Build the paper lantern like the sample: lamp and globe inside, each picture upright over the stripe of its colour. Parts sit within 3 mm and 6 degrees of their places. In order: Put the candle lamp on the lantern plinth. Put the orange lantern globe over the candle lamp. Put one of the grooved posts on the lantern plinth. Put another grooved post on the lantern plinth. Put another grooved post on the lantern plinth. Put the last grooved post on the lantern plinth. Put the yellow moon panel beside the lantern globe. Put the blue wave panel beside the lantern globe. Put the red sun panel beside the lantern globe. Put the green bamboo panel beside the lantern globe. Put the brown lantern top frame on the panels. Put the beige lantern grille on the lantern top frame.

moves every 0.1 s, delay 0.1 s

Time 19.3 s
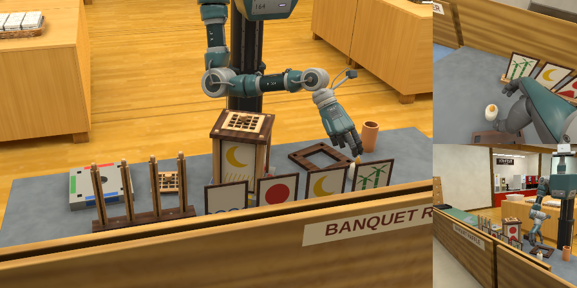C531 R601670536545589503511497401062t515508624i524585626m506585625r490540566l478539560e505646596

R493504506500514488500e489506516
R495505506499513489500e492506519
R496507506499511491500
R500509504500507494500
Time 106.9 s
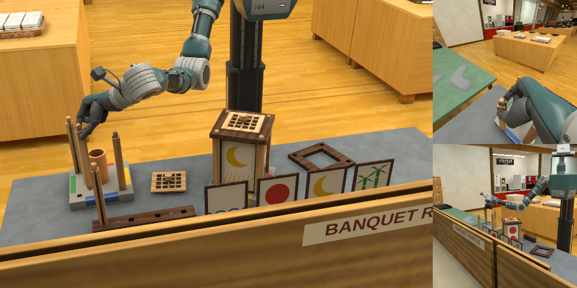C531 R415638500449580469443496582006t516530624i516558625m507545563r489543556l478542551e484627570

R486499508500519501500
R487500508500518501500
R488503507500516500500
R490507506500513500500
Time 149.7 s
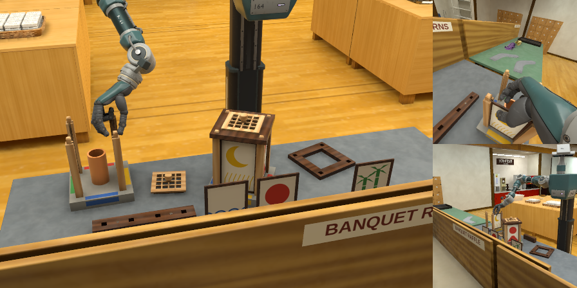C531 R432649522510588454408491463023t515528625i524565625m506565625r490541565l478540559e417561611

R501497501r500499501
R500494502l501499501
R500487504
R500479506
R500473506
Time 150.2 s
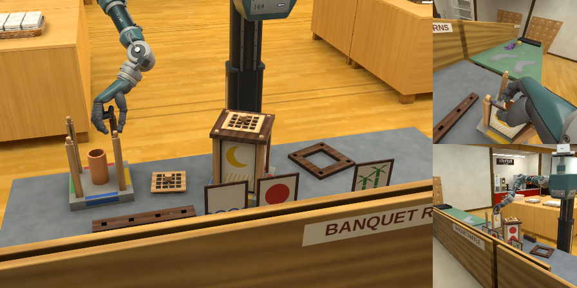C531 R432645523510588454408491463022t515529625i524565625m506565625r490540566l479539560e416558614

R500471505
R500476503
R501483501
R501491501
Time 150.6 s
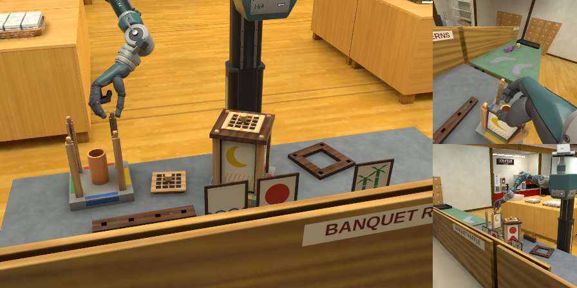C531 R431636524510588454408491463022t515529625i524565625m506565625r490540566l479539560e417553618

hold
hold
hold
R501495501t500499500
R501489501t500498500i500502500m500502500
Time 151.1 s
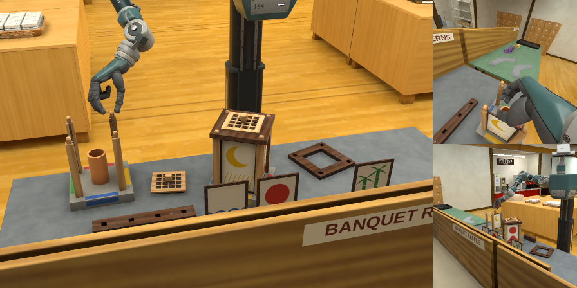C531 R431633524510588454408491463022t515529625i524565625m506565625r490540566l479539560e417552619

R501482501t500497500
R501478501t500498500
R501480501i500501500m500502500
R501486501i500501500m500501500
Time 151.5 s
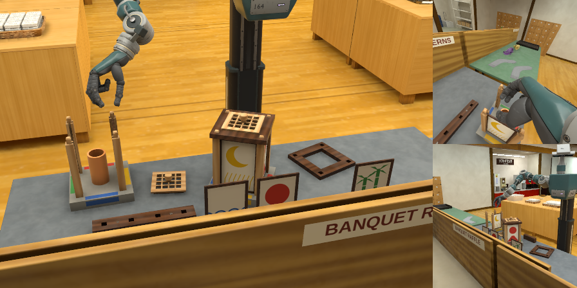C531 R431627524510588454408491463026t515526625i524567625m507567625r490540566l479539560e417548621

hold
hold
R501500500500501500500
hold
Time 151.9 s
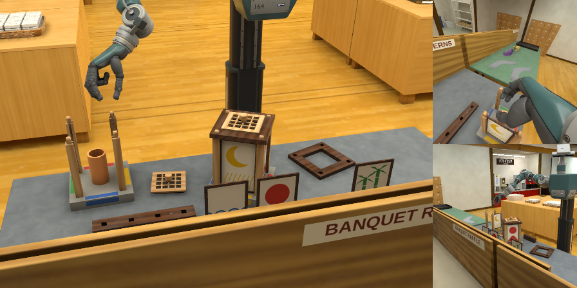C531 R431623524510588454408491462027t515526625i524568625m507568625r490540566l479539560e417547622

R501499501
hold
R502499500500499501500
R504500495500497501500
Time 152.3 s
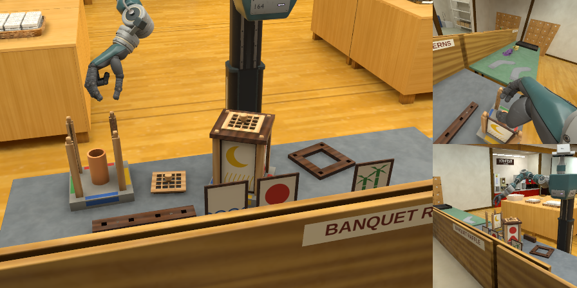C531 R431623524510588454408491463027t515526625i524568625m507568625r490540566l479539560e417547622

R508501489501495501500
R512502483502493502500
R517502478503491503500
R520502473503489503500
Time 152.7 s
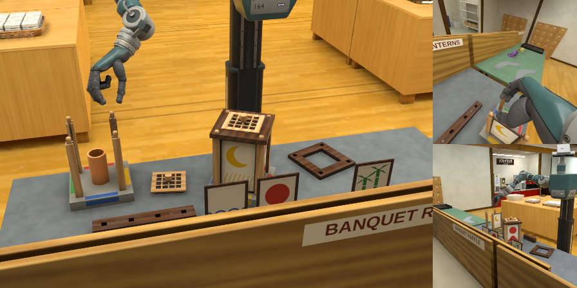C531 R435624518512590457411490455027t515526625i524568625m507568625r490540566l479539560e417551619

R524502469504487503500
R528502466504485503500
R532501464503484503500
R535501463503482503500
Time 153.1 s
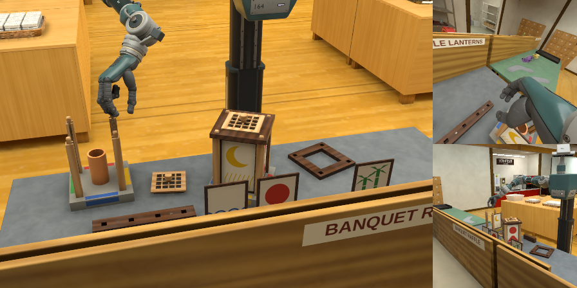C531 R445625504516592465423489437027t515526625i524568625m507568625r490540566l479539560e417562609

R537502464504481502500
R539502466503481502500e516541470
R540502468503480501500e520543471
R540505471503480500500e524543472
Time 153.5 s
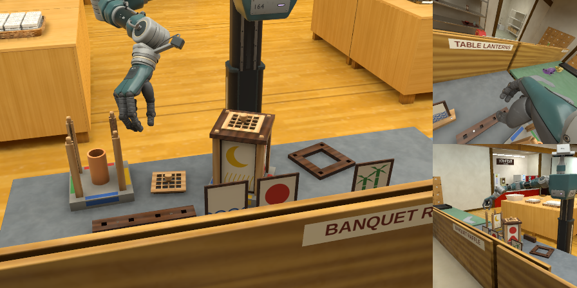C531 R461626489521594475444491418027t515526625i524568625m507568625r490540566l479539560e422579595

R540505474502480499500e528541473
R540507477501479499500e531540476
R539509481500479498500e533538479
R538512484500480497500e535535481
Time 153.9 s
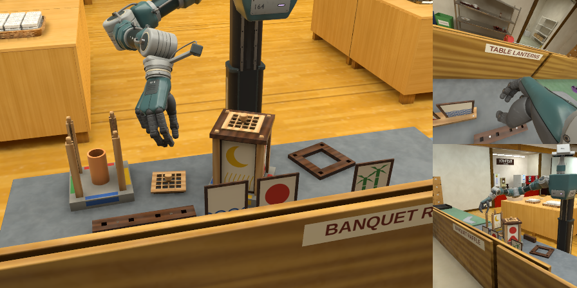C531 R478629477529595486471494404027t515526625i524568625m507568625r490540566l479539560e434597583

R537513488500481496500e536532484
R537513491499482496500e536529486
R535514494498484495500e535526489
R532514496498486495500e532522491
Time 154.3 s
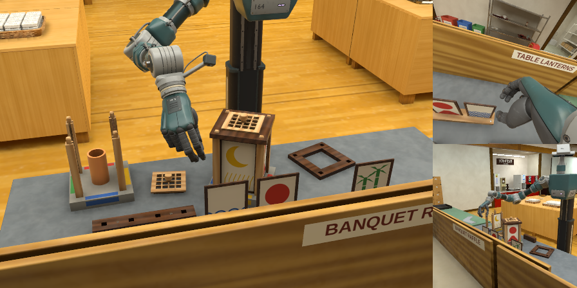C531 R494634471538593494498494400027t515526625i524568625m507568625r490540566l479539560e449611576

R529513498498487496500e529518493
R526511499497489496500e526514494
R522509500498491496500e521510496
R516507501498494497500e516507497
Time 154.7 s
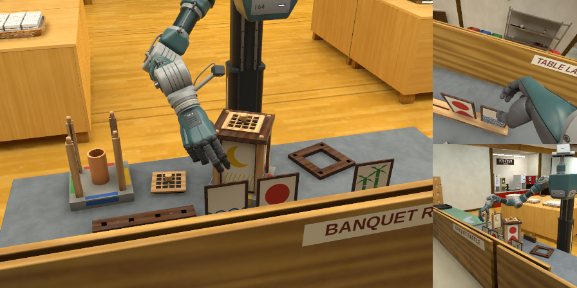C531 R506640470544590498515491402027t515526625i524568625m507568625r490540566l479539560e462620573

R510504501499496499500e511505498
R506502502
hold
hold
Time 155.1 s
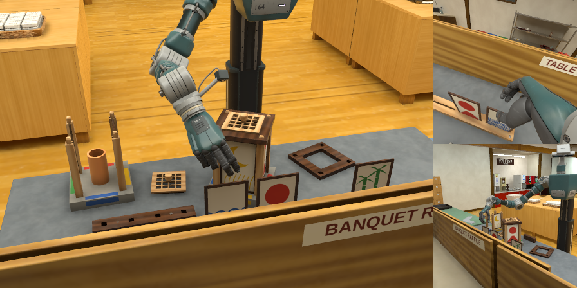C531 R510642470546589500520489403027t515526625i524568625m507568625r490540566l479539560e467622572

hold
R501503501
R503508501
R505516502
R506521502t500502500i500497500m500497500
